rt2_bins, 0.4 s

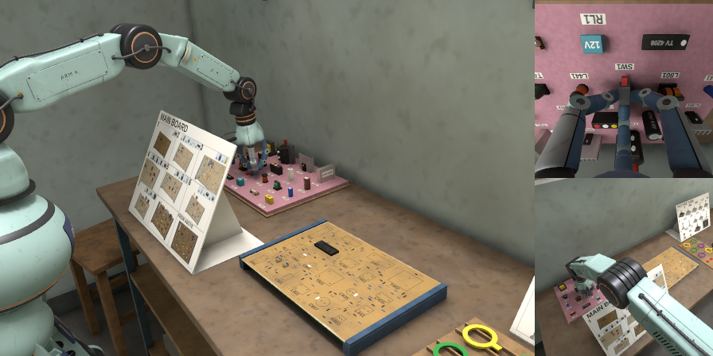R 668 142 41, 9 0 -100, 48 87 5, 13, tips 0 -15 146, 13 9 145, -11 6 145. Base. Camera 8 -1124 626, 44 80 -40, 85 -52 -9

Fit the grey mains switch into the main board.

0 119 82 156 128 128 128 255 128 128 128 128 128 128 128 128 128 128 128 128
